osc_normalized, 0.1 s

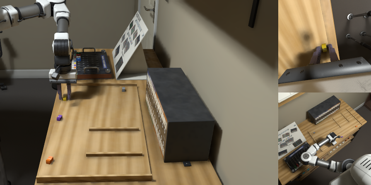R 582 -76 825, 0 1 -100, -100 -9 0, 26. Base. Camera 874 -1287 1462, 2 89 -45, 100 0 5

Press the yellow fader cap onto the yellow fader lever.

[0.000, 0.000, 0.000, 0.000, 0.000, 0.000, 1.00, 0.000, 0.000, 0.000]
